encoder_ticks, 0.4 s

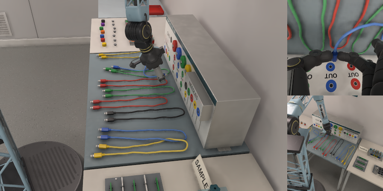R joints 9 74 -17 108 -34 -34 -47, 666 -238 901, 44 -4 -90, 31 94 11, 9, tips 0 -18 158, 30 95 176, 0 14 161, -30 94 176. Torso joints 858. Camera 34 -1026 1566, 44 65 -62, 84 -55 3
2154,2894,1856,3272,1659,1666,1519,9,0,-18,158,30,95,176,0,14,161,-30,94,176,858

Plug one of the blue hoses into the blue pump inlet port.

2154,2895,1856,3269,1662,1668,1520,0,0,-4,150,30,87,179,0,-9,147,-30,87,179,858
